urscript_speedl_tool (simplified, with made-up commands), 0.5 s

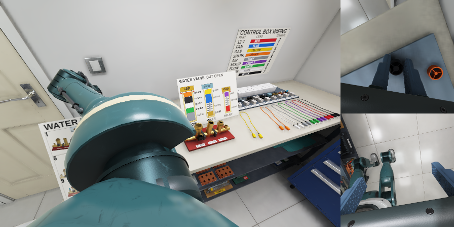R 355 166 -259, 0 100 0, 33 0 -95, 110. L -460 501 591, -22 97 9, 37 -1 93, 23. Base. Head 71 38. Camera 534, 0 62 79, 100 0 0

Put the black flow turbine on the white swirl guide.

right: speedl(in_tool([0.000, 0.000, 0.000, 0.00, 0.00, 0.00]), a=5)
right: rq_move(0)
left: speedl(in_tool([-0.075, 0.017, -0.080, 0.00, 0.00, 0.00]), a=5)
left: rq_move(223)
set_base([0.000, 0.000, 0.000])
set_head([0.00, 0.00])
